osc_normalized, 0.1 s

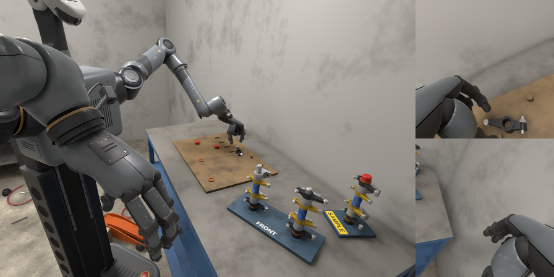R 548 -258 332, 0 0 -100, 100 0 0, 96, tips 17 -13 122, 29 106 123, 6 107 125, -18 107 121. L 437 553 76, 11 -10 -99, -49 -87 3, 22, tips 17 -20 123, 26 -73 125, 6 -44 75, -13 -40 67. Base. Camera 743 -440 586, -38 81 -44, 90 44 3

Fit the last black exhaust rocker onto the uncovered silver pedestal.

[0.000, 0.000, 0.000, 0.000, 0.000, 0.000, -1.00, 0.000, 0.000, 0.000, 0.000, 0.000, 0.000, 0.000, 0.000, 0.000, 0.000, 0.000, 0.000, 0.019, -0.006, -0.026, 0.000, 0.000, 0.000, 0.53, 0.000, 0.000, 0.000, 0.000, 0.000, 0.000, 0.000, 0.000, 0.000, 0.000, 0.000, 0.000, 0.000, 0.000, 0.000]
